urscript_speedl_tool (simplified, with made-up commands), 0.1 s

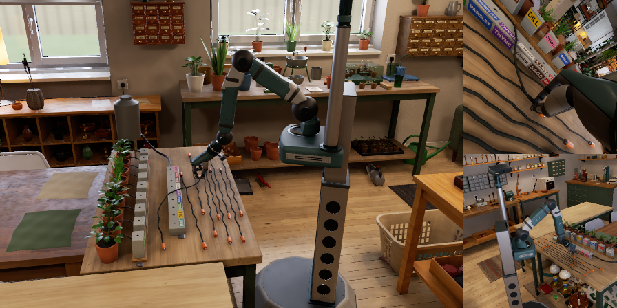R -145 879 1790, -3 99 11, -100 -3 -6, 0, tips 15 38 125, 16 55 126, 6 45 63. Base. Camera 909, 0 39 92, 100 -1 0

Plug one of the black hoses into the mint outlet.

speedl(in_tool([0.006, 0.000, 0.032, 0.00, 0.00, 0.00]), a=5)
rq_move(254)
set_thumb([0.000, 0.000, 0.000])
set_index([0.000, 0.000, 0.000])
set_middle([0.000, 0.000, 0.000])
set_base([0.000, 0.000, 0.00])
